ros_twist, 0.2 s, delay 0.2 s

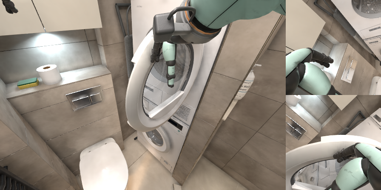R 350 -36 1424, 17 6 -98, 93 32 18, 81, tips 13 -10 103, 17 88 105, 3 90 105. L 397 343 1541, 0 0 -100, -100 0 0, 81, tips 13 10 103, 18 -89 104, 3 -89 105. Camera 84 2 1547, 80 2 -60, 3 -100 0

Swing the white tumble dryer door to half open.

right_twist: {linear: {x: 0.158, y: 0.140, z: -0.010}, angular: {x: 0.02, y: -0.15, z: -0.08}}
right_gripper: {position: 0.081}
right_thumb: {thumb_x: 0.000, thumb_y: 0.000, thumb_z: 0.000}
right_index: {index_x: 0.003, index_y: 0.006, index_z: -0.004}
right_middle: {middle_x: 0.000, middle_y: 0.000, middle_z: 0.000}
left_twist: {linear: {x: 0.001, y: 0.002, z: -0.001}, angular: {x: 0.00, y: 0.00, z: 0.00}}
left_gripper: {position: 0.081}
left_thumb: {thumb_x: 0.000, thumb_y: 0.000, thumb_z: 0.000}
left_index: {index_x: 0.000, index_y: 0.000, index_z: 0.000}
left_middle: {middle_x: 0.000, middle_y: 0.000, middle_z: 0.000}
